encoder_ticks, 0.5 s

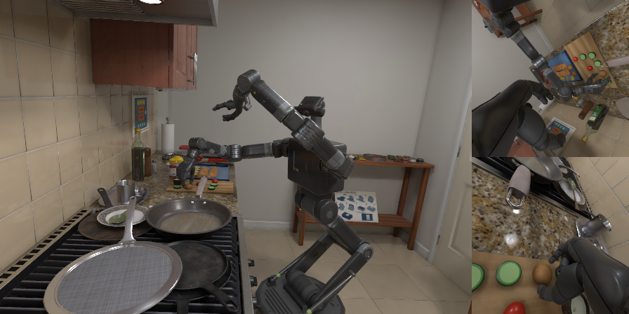R joints 80 32 -56 68 77 -72 -16, 647 -180 945, 0 0 -100, 72 69 0, 29, tips 15 16 124, 15 77 125, 6 44 74, -10 40 66, -21 39 59. L joints 125 20 -74 55 133 -83 -132, 548 1 1325, 66 -63 -40, 74 46 49, 66, tips 15 -6 124, 24 -88 125, 6 -87 126, -10 -40 66, -22 -39 60. Torso joints 243. Base. Camera 959 1204 1417, -37 -90 -22, -93 37 6
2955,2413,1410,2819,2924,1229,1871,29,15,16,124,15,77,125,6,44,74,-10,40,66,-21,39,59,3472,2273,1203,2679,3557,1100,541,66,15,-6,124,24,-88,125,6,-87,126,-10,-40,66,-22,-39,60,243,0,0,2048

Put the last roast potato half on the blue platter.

2945,2413,1409,2818,2920,1239,1867,8,16,23,123,16,67,124,7,44,71,-10,40,63,-21,39,57,3472,2273,1203,2679,3556,1100,541,67,15,-6,124,24,-88,125,6,-88,126,-10,-40,66,-21,-39,60,243,0,0,2048
